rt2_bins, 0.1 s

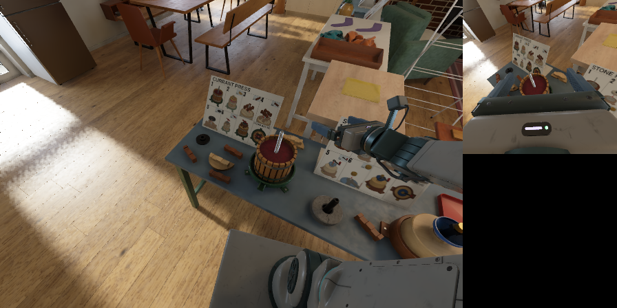R 456 -12 453, 79 46 -41, 48 -87 -5, 110. Base. Head 15 52. Camera -3 170 824, 59 16 -79, 26 -97 0

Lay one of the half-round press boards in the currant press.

0 128 128 128 128 128 128 0 137 128 120 128 128
